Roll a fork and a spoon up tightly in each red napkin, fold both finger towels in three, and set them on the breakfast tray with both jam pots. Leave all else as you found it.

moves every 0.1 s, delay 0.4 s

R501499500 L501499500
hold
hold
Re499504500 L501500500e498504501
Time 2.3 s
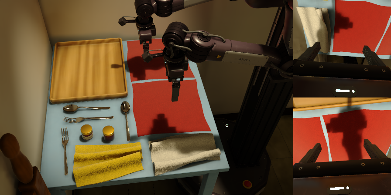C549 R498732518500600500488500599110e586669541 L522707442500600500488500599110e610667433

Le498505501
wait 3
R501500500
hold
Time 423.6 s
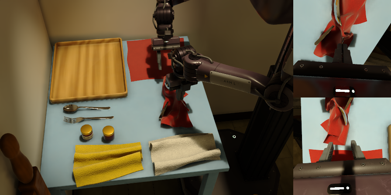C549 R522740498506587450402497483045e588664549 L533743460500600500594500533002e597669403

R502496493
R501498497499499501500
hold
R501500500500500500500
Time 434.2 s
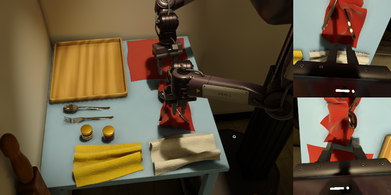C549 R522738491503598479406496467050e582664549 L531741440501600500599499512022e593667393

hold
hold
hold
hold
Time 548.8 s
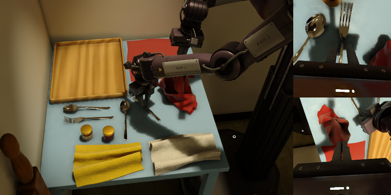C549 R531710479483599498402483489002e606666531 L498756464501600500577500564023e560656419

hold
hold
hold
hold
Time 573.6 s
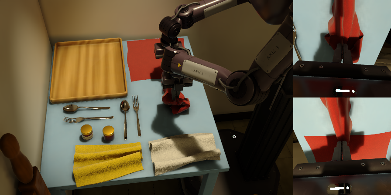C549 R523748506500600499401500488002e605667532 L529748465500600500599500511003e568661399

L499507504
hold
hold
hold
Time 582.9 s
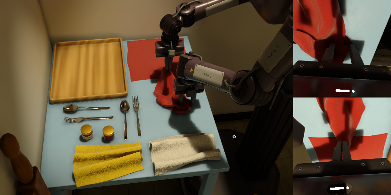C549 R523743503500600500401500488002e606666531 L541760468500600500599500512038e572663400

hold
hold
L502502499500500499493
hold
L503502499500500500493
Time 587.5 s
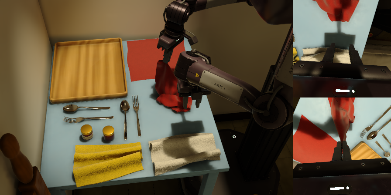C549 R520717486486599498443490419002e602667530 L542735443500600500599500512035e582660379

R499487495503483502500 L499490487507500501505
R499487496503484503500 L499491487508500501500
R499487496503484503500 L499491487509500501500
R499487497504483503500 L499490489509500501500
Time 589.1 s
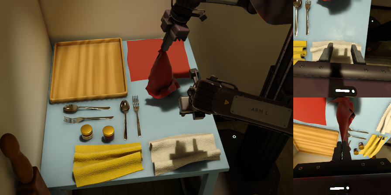C549 R516694477468595498539511409002e599668518 L538720423494591542599501512046e600642350

R499490500504485504500 L498493500506499504500
R500492500504488504500 L499494500505499503500
R500495501503491503500e497500506 L500496500503499502500
R500497501e498500505 L500498501
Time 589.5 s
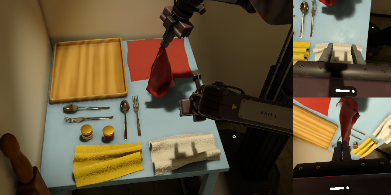C549 R515689476462593497559522422002e598669520 L537716422489586550599504514046e604637347

R501499502500498500500
hold
L501499501
hold
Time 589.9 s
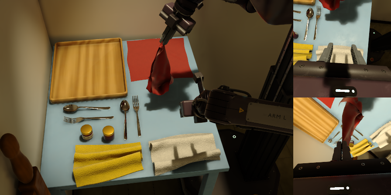C549 R515686475458591495570529435002e598669521 L536714421485582555598507516046e607634345

hold
L501499502
R501500503
L501499502
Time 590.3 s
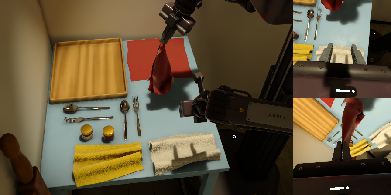C549 R515686476458591494572529437002e598669521 L536714422485582556598507517046e607634345

hold
R501499501
hold
hold
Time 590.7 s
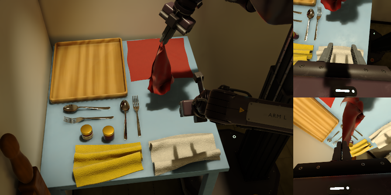C549 R515686476458591494572529437002e598669521 L536714422485582556598507517046e607634345

hold
hold
hold
hold
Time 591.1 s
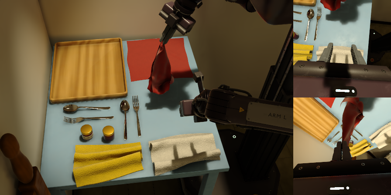C549 R515686476458591494572529437002e599668521 L536714422485582556598507517046e607634345

hold
hold
hold
hold
hold
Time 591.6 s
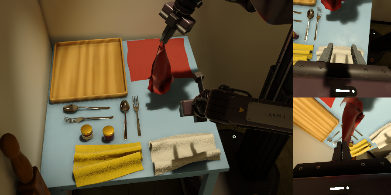C549 R515686476458591494572529437002e598668521 L536714422485582556598507517046e607634345

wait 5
R504507494501498499500 L501502501498500500500
R508515487503496497500 L501505500494500499500
R511522484504493496500 L501509499491501498500
R514528482503491495500 L501511499489501498503
R514531487503491494500 L502513499488501497500
R513532495503491493500 L502513499488501497506
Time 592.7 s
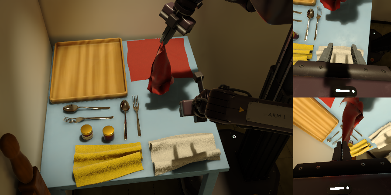C549 R515687475459591495573529438002e598669522 L536714422485582555598507516046e607635346

R511532504503491493500 L501514501487500497500
R509532513503491493500 L500516505487500496504
R507531522503492493500 L497516513487501496500
R506531528503493493500e501496524 L495517521486501496504
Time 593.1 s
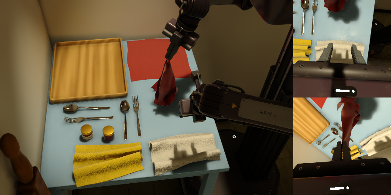C549 R520697468465594496581528448002e592669526 L536718421488589544599506515046e602639349

R506531530502493493500e501495528 L494516526487501496500
R506530531501495494500e496494527 L493514528489500497503
R506529529500498494500e493493526 L494513527492500498500
R507529527500499494500e494492523 L494512525494500499503
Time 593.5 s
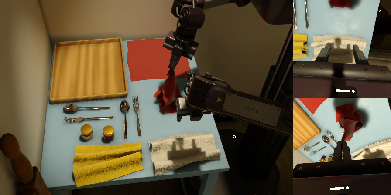C549 R524713472477597497590520461002e590668532 L536726423494597524599503513056e594648356

R507528526501500494500 L495511524495500499500
R506527527501500495500 L495510525496500500503
R506526527500500495500e491490521 L495509525497500500500
R506524526500500495500e489490519 L495508524497500500500
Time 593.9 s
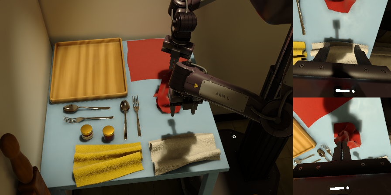C549 R526727485487599498594511468002e589666544 L532733435499600508599500512063e582657372

R504518522501500496500 L496506520
R503513516 L497504515
R503507508500500499500 L500501507
L501499501
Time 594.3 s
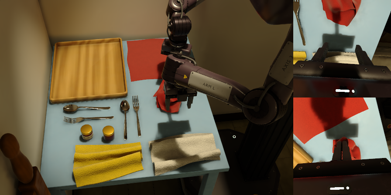C549 R529739497496600499595504469002e587662554 L530738445500600502599500512069e575660384

hold
hold
hold
hold
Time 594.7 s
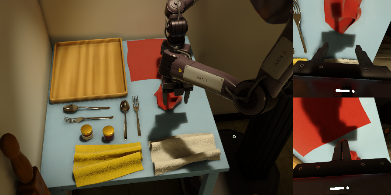C549 R529745504500600500595500469002e585659558 L528740452500600500599500512069e572661390

R500499499 L500500499
R501499498
R501499498 L501499498
hold
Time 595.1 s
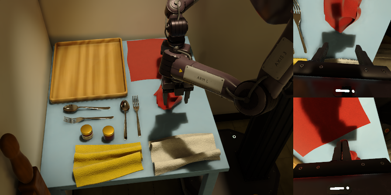C549 R530745504500600499595500469002e585659558 L528740452500600500599500512069e572661390

hold
hold
R501500500500503500500 L502500501500501500500
R501500499500508500500 L502500502500503500497
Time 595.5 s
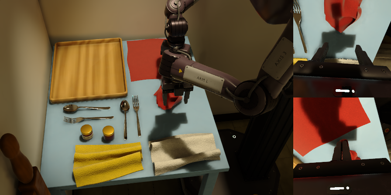C549 R530745504500600499595500469002e585659558 L528740452500600500599500512069e572661390

R501500499500512500500 L502500504500504500500
R501499500500515500500 L503501504500505500500
R501499500500516500500 L504501505500505500500
R501500499500517500500 L503500505500506500494
R501501499501517500500e510505490 L503500505500506500500
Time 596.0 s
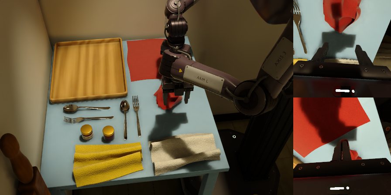C549 R529745504500600499594500465002e585660557 L528740452500600500599500511069e572661390

R501500500501517500500 L503501504500506500497
R501500500500517500500 L503501504500506500500
R501500499500517500500 L503500505500506501497
R501500500500517500500 L504500505500505501500
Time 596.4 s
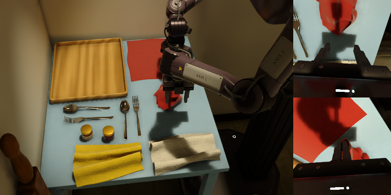C549 R530746504500600499581499442002e588661555 L529741455500600500600500502060e571661392

R501500499500518501500 L503501505500505500497
R501499499500518501500 L503501505501506500500
R501500499500517500500 L503500505501506500497
R501500500500517500500e509504488 L504500505500506500500
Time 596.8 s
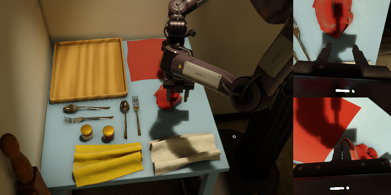C549 R529746504500600499566499425002e593662551 L530741457500600500600500494054e570660393

R501500500501517500500 L504501505500506500496
R501500499501517500500 L503501504500505500500
R501500499500517500500 L503500505500505500500
R501500499500517500500 L503500505500506500500
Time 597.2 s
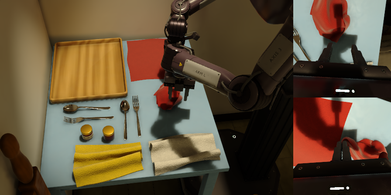C549 R530746504500600499544499410002e596663549 L531742459500600500599500485048e569660393

R501500500500516500500 L503500505500506500496
R501500500500513500500 L503500504500504500500
R501499500500509501500 L502500502500503500500
R501499499500505501500
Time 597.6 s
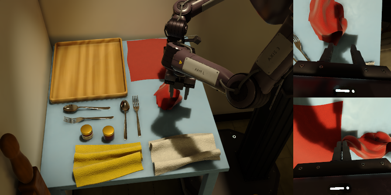C549 R530746504500600500516499401002e600664545 L532742462500600500597500476044e568660395

L501500500
hold
hold
R499492494500501500500 L501497496500499500500
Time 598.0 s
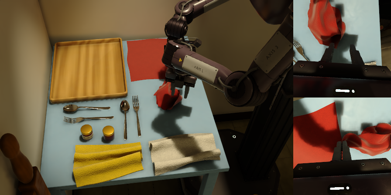C549 R530747504500600499496499400002e603665543 L533742464500600500595500469040e567660396

R497483487500503501500 L502495493500497500500
R496475480500505502500 L502494489500495500500
R495471476500507503500 L502493487500494501503
R495469475500509503500 L502492486500494501500
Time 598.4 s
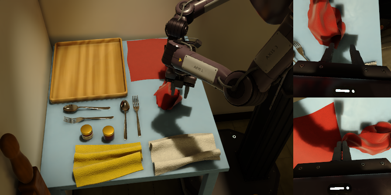C549 R530746504500600499494499400002e603664543 L533743464500600500595500469040e566660396

R495469477499510504500 L502492485500494500500
R495469480499510504500 L502492485500494500500
R496470483499511504500 L501492486500494500500
R496470483498513505500 L501492486500495500500
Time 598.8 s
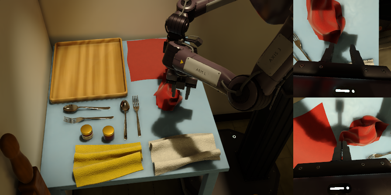C549 R527737496497600499487499401002e604666537 L533740460500600500597500475040e569660393

R496469484497514506500 L502492486500495500500
R495469486496514506500 L502493486500495500500
R495469487496515506500e494499509 L501493485500495500503e498495488
R496471488496516506500e489499514 L501493485500495500500e493491485
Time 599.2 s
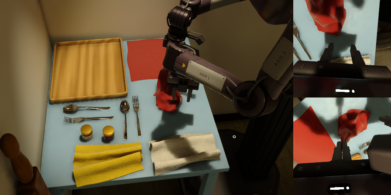C549 R525722486490599499469496405002e605666533 L533736453500600500599500485043e571660389

R497474488496517507500e486499514 L501493485500495500500e493489483
R497477490496517506500e484500511 L501493484501495500500e495488481
R498481491495516504500e484500510 L501492483503495500505e497487477
R499486491495516503500e485500509 L501492482504495500500e500485474
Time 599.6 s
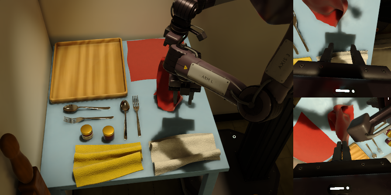C549 R522708480480598496449487415002e604666535 L534733446499600500600501493043e573659384

R500491491495516503500e485499508 L501492481505496500500e503484474
R501495492495516502500 L500492482505496500500e507486475
R502498494495515501500 L501493483505495500500
R502499494495515500500 L501493484506496500500
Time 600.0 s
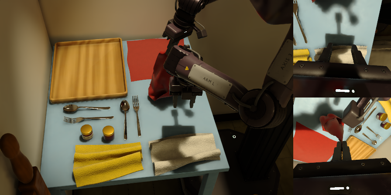C549 R521699476472596496431477431002e597666541 L534730439499600503600501500048e571654374

R502500494495516500500 L501494486505497500503
R502500495495516500500 L500495488504497500500
R503499496495515499500 L500496491504497500500
R503499497495515499500 L501497495
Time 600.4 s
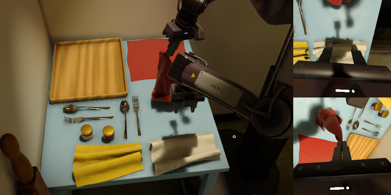C549 R521697472468595496418471452002e591665545 L534727431499599511600500507048e574648364

R504500497495514499500
R504500498495512499500 L501499500
R503499499496509499500
hold
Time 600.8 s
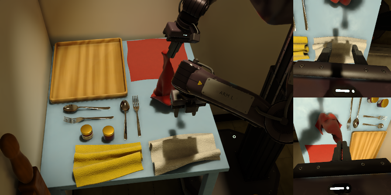C549 R521697470469595497408469475002e588665546 L533725426498599517599500512051e579644357

R501500501500501500500
R501500501
hold
hold
